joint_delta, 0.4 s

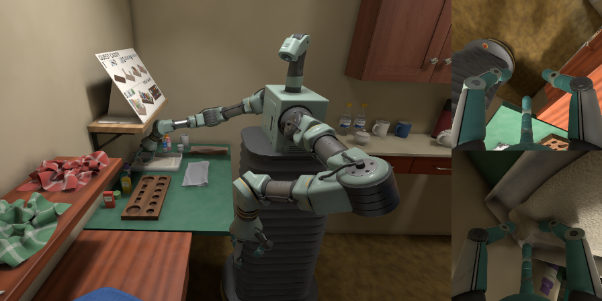R joints 59 30 -57 49 63 -58 -83, 747 -352 844, 59 -4 -81, -35 89 -30, 46, tips 0 -30 147, 28 15 146, -26 15 147. L joints 25 97 -53 138 95 -79 -50, 245 417 904, 0 0 -100, 50 87 0, 60, tips 0 38 146, 33 -19 146, -33 -19 146. Torso joints 410. Base. Camera 358 964 1511, -7 -90 -43, -100 7 4

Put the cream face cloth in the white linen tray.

R473556504635460474591513t500494500i511507501m495503500 L500500500500500500500499t500500500i500500500m500500500 B500500500
